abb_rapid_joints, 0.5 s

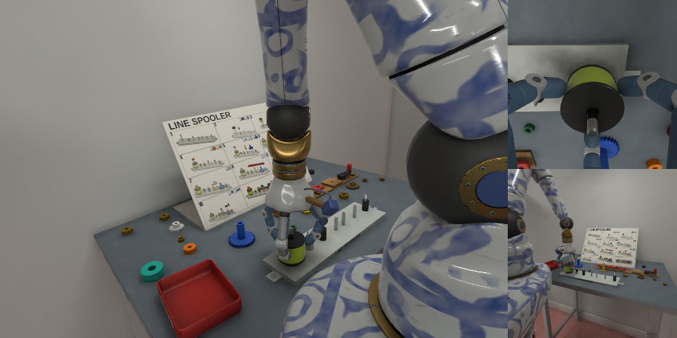R joints -2 24 -39 143 44 24 -113, 294 -154 848, 2 2 -100, 81 59 2, 54, tips 0 -36 139, 31 17 140, -29 17 139. Torso joints 530. Base. Camera 131 288 1185, 43 -83 -35, -90 -43 -8
MoveAbsJ [-1.6,24.0,-39.3,143.2,44.4,23.7,-113.0], vmax, fine, tool0;
g_MoveTo 53.8;
Set_thumb [0.0,-35.5,138.7];
Set_index [31.3,16.7,139.6];
Set_middle [-29.4,16.6,138.7];
Set_torso [530.0];
Set_base [0.0,0.0,0.0];

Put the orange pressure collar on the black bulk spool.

MoveAbsJ [-17.6,19.2,-50.7,134.9,27.5,35.6,-97.5], vmax, fine, tool0;
g_MoveTo 43.2;
Set_thumb [0.0,-30.9,132.9];
Set_index [23.8,13.6,133.3];
Set_middle [-24.3,14.0,132.8];
Set_base [-0.1,0.0,0.0];
